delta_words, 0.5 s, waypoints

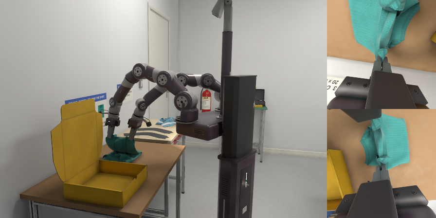R -200 430 1490, -31 95 8, 29 1 96, 4. L -341 429 1536, -21 98 6, -29 0 -96, 7. Base. Camera 580, 0 16 99, 100 0 0

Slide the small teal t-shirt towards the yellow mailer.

R left 10 down 61 near 40 tipnear 8 tipleft 3 close 2 L left 13 down 59 near 37 tipnear 9 tipleft 1 open 1 B500500500
